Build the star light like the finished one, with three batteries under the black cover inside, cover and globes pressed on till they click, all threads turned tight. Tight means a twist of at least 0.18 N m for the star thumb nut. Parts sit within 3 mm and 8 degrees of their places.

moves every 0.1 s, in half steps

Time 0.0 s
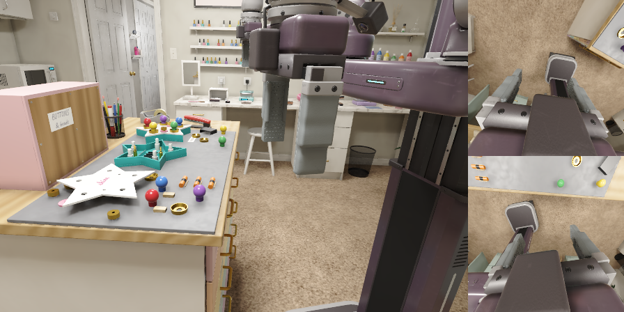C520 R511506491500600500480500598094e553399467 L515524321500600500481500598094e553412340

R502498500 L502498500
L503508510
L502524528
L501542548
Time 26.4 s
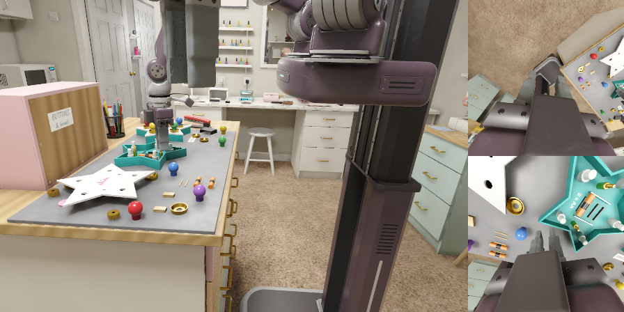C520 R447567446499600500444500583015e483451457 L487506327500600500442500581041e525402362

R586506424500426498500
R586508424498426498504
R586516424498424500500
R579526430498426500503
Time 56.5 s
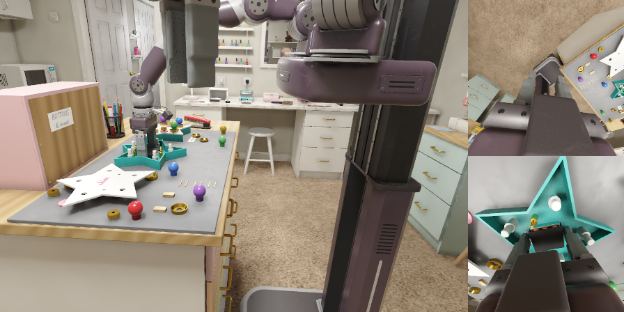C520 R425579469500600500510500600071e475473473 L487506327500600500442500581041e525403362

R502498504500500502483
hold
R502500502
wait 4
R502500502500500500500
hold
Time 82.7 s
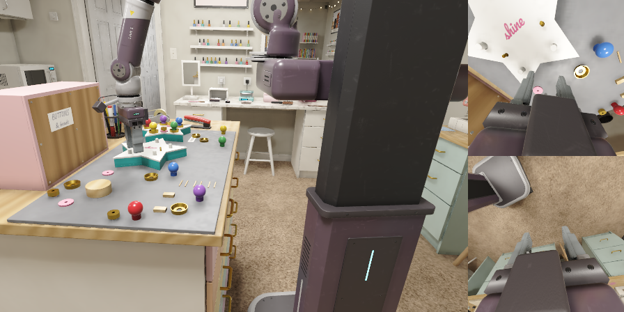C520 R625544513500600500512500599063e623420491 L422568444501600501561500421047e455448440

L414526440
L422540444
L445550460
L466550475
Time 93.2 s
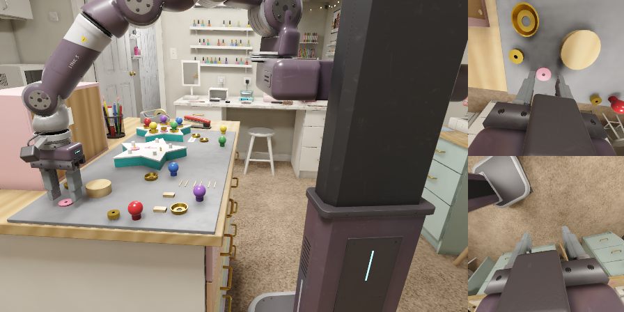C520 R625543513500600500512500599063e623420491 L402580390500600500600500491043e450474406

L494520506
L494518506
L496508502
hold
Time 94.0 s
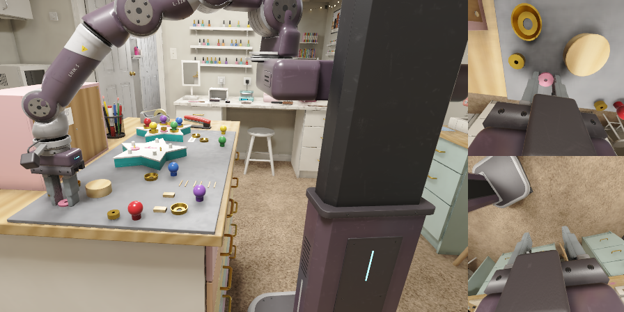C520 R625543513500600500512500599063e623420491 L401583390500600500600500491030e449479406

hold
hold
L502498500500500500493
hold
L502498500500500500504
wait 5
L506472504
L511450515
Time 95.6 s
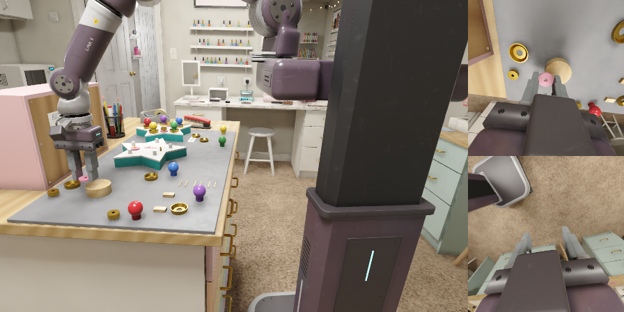C520 R625544513500600500512500599063e623420491 L409573406500600499600500491030e451462414

L547486592
L549486592
L549488592
L549488592
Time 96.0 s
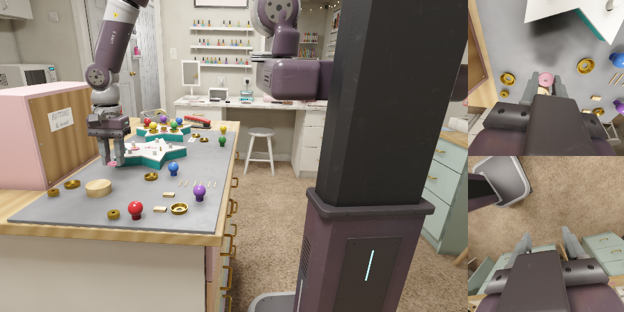C520 R625543513500600500512500599063e623420491 L419570425500600499600500491030e453454426

L549486592
L550486590
L549488592
L549490592
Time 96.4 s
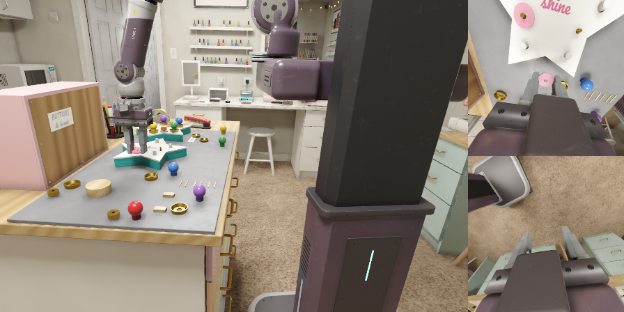C520 R625544513500600500512500599063e623420491 L428568445500600499600500491030e457448439

L549494592
L548498586
L539498573
L532498556
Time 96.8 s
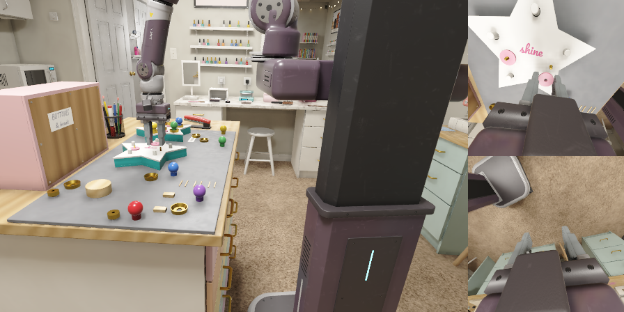C520 R625544513500600500512500599063e623420491 L437568461500600499600500491030e462446451

L518498531
hold
hold
hold
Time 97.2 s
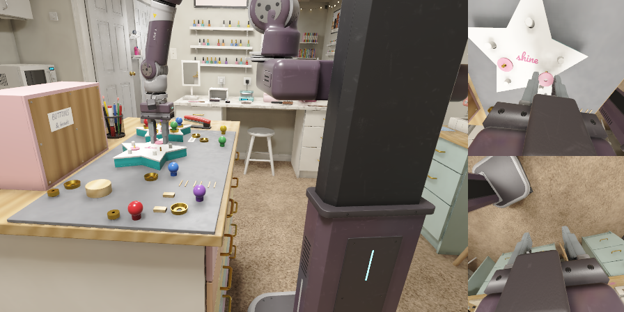C520 R625544513500600500512500599063e623420491 L438568464500600500600500491030e463446454

L502506500
L502514502
L502516500
L502514498
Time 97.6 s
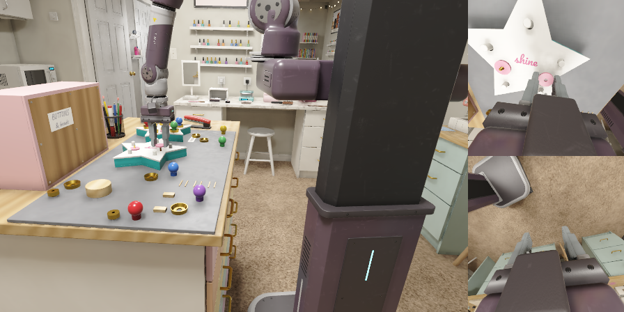C520 R625544513500600500512500599063e623420491 L438570464500600500600500491030e462448455

L502512498
L502512498
L502512498
L502510498
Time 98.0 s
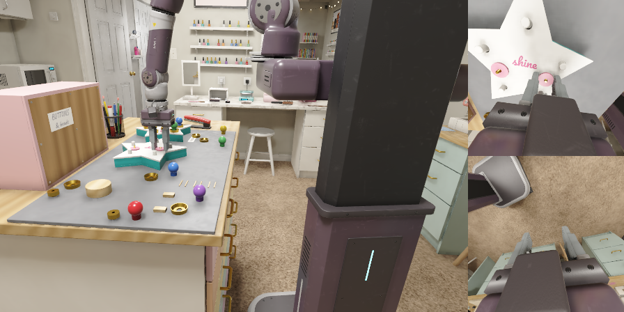C520 R625544513500600500512500599063e623420491 L438574464500600500600500491030e462451455

L502506498
L502500498500498500510
L502498498500498500507
hold
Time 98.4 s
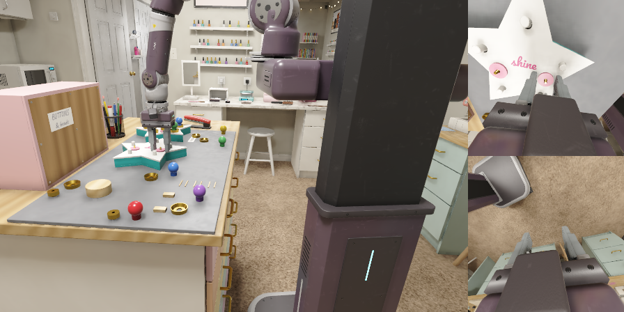C520 R625544513500600500512500599063e623420491 L439574464500600500600500492037e461452455

hold
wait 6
L497468492
L487444479500492500500
L467456452502470502500
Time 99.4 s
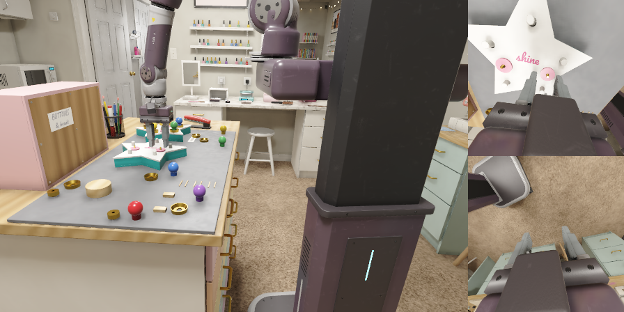C520 R625544513500600500512500599063e623420491 L437569463500600500600500494037e462447453

L446484422502450502500
L432500409502442500500
L429506407502440500500
L431508407502440502500
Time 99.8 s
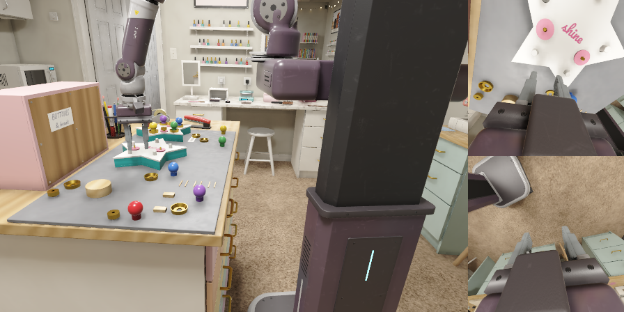C520 R625543513500600500512500599063e623420491 L424568446499600502594500533037e457449440

L431508405502440502500
L433506405502440502500
L433506407502442502500
L432506409502442502500
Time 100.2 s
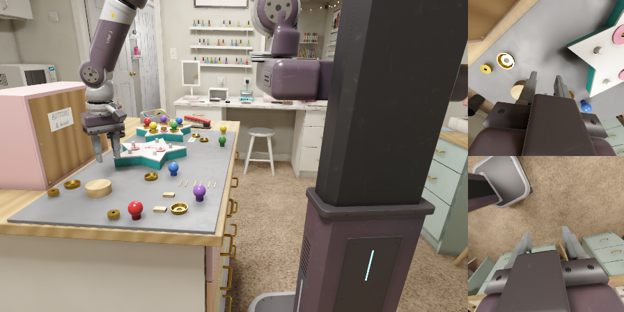C520 R625544513500600500512500599063e623420491 L411569428498600503575499566037e451456426

L432506409502440502500
L432506409502440500500
L432508409502442500500
L444506422502452502500
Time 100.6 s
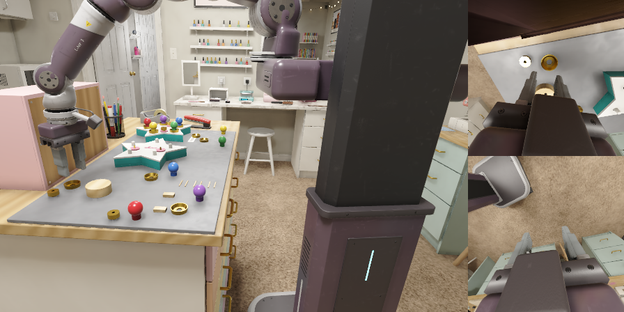C520 R625543513500600500512500599063e623420491 L397571409497600504540497592037e447468415

L456504441502462502500
L476500468500478502500
L493500489
hold
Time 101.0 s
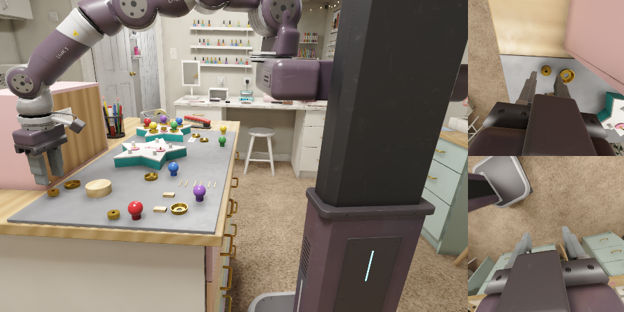C520 R625543513500600500512500599063e623420491 L389572399495600504518497598037e447475411

hold
hold
hold
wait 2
L502498502
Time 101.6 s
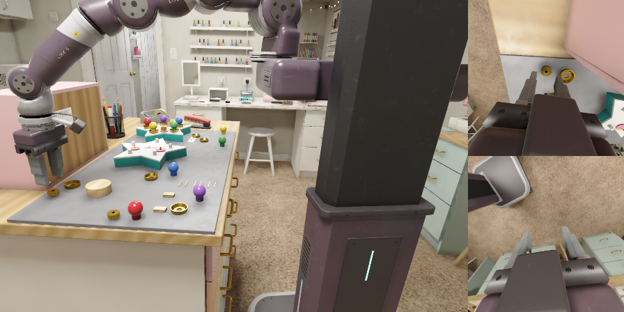C520 R625543513500600500512500599063e623420491 L389572399495600504518497598037e447475411

hold
hold
hold
L500518500
L498536502
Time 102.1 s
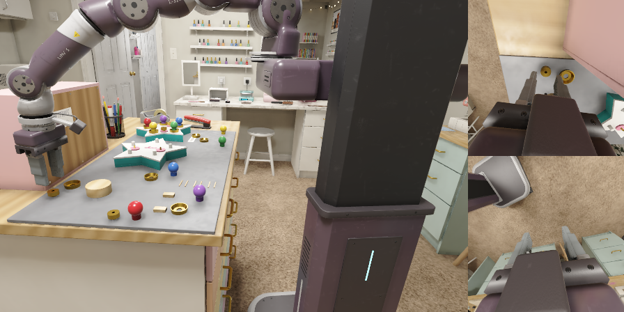C520 R625543513500600500512500599063e623420491 L388574399495600504518497598037e447477411

L498544502
L498540500
L500528500
L502514500
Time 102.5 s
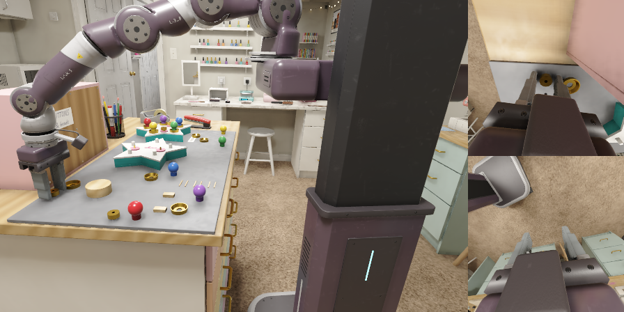C520 R625543513500600500512500599063e623420491 L388582399495600504518497598037e447487411

hold
hold
hold
L502498500500500500479
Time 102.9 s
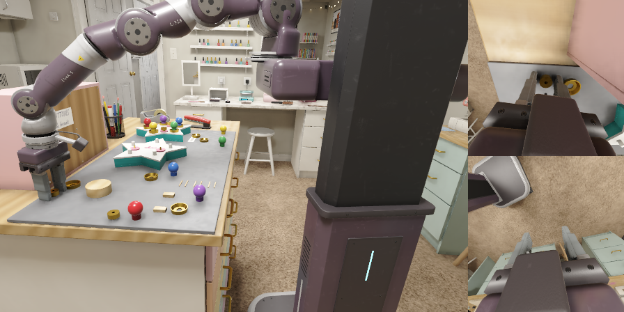C520 R625544513500600500512500599063e623420491 L388583399495600504518497598037e447488411

hold
hold
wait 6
L504498500
hold
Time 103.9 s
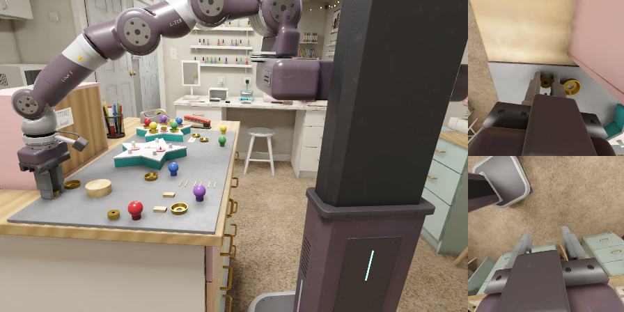C520 R625543513500600500512500599063e623420491 L388583399495600504518497598024e447488411

hold
hold
L519482489
L533470482
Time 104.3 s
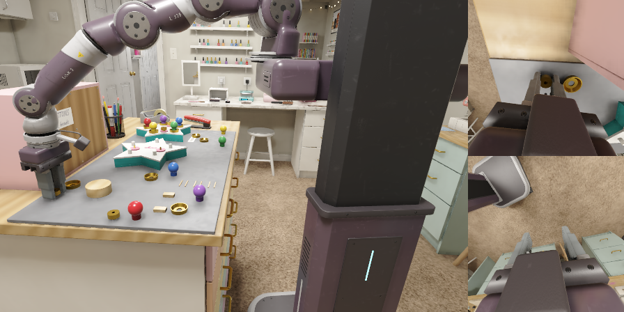C520 R625543513500600500512500599063e623420491 L389582399495600504518497598024e447485411

L540480479
L537504481
L523514488
L508514497
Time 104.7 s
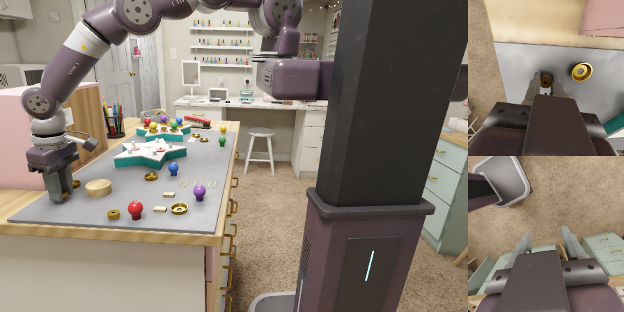C520 R626543513500600500512500599063e623420491 L396581395495600504518497598024e448478408

L502508500
hold
hold
hold
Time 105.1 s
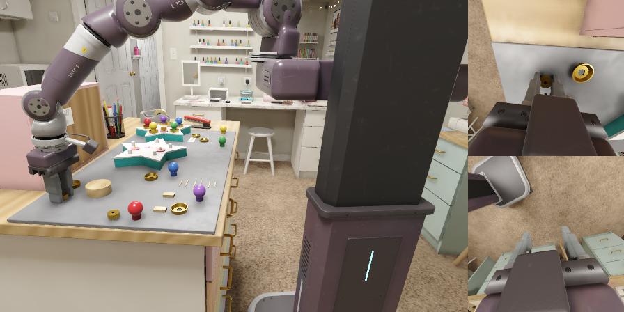C520 R625543513500600500512500599063e623420491 L396583395495600504518497598024e449479408

L502498500500500500511
hold
hold
hold
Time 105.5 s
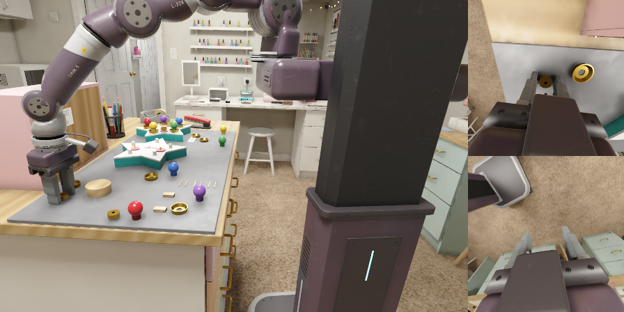C520 R625543513500600500512500599063e623420491 L396583395495600504518497598035e448479408

L500484500
L500460500500496500500
L500456500500476500500
L502474500502444498500
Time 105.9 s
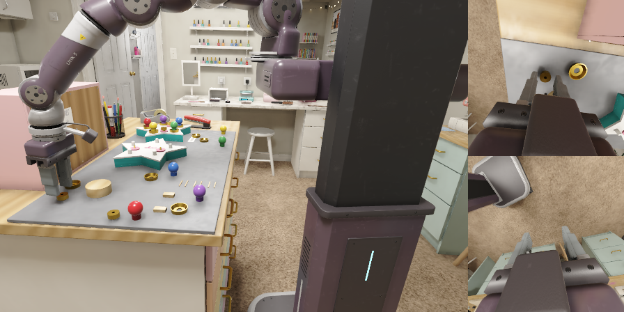C520 R625543513500600500512500599063e623420491 L396576395495600503506497600035e448474408

L502492500502424496500
L500498500502416496500
L502500500502416498500
L504500500502416498500
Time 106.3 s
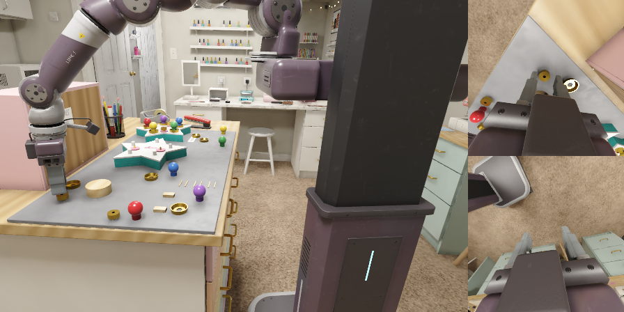C520 R625543513500600500512500599063e623420491 L396576395495600502447496584035e448473408

L504498500502416496500
L502498500502416496500
L502500500500418496500
L502500500500426496500
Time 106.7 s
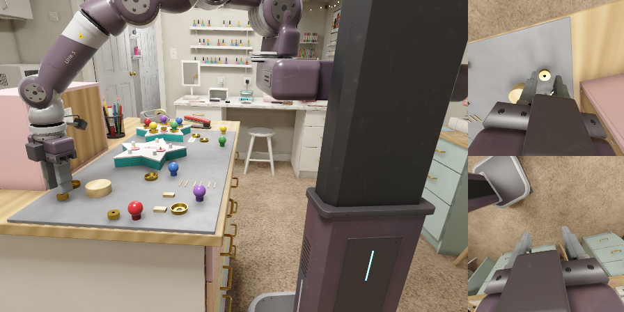C520 R625543513500600500512500599063e623420491 L396577395498600500408498539035e448474409

L502500500500440496500
L502498500500460498500
L502498500500474498503
L502498500500480498500
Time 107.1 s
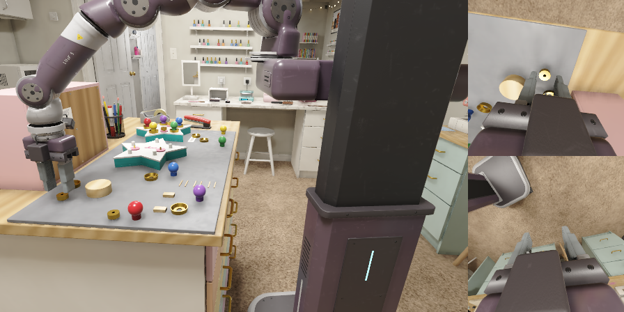C520 R625543513500600500512500599063e623420491 L396577395499600500401499513038e447475409

L502498500500480500500
L502498500500480500500
L502498500500484500500
hold
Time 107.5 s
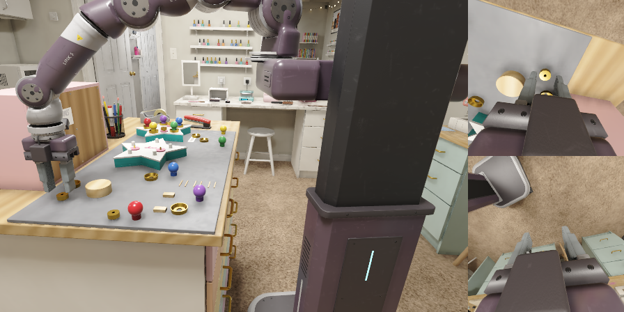C520 R625543513500600500512500599063e623420491 L396577395500600500400500499038e447475409

L502498498500498500500
hold
hold
L504514500500498500500
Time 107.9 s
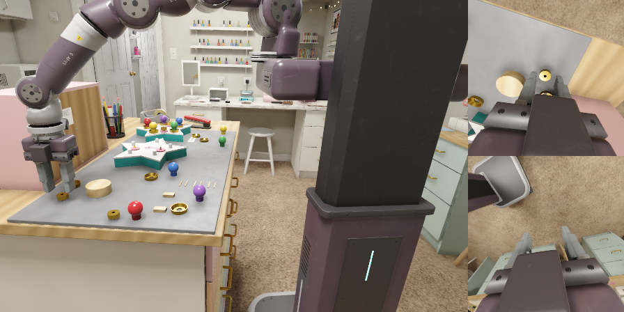C520 R625543513500600500512500599063e623420491 L396577395500600500400500498038e447475409

L506530498500494500500
L506528498
L502516498
hold
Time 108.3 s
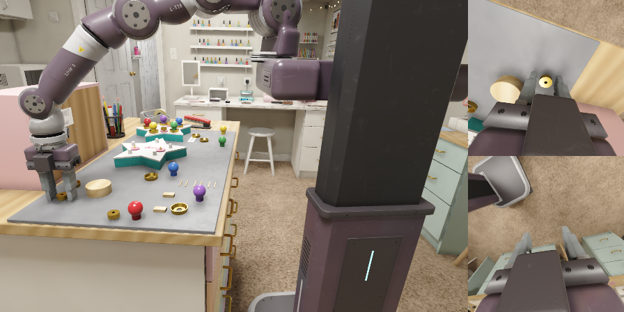C520 R625543513500600500512500599063e623420491 L396582395500600500400500496038e447480409

hold
hold
L502498500500500500478
hold
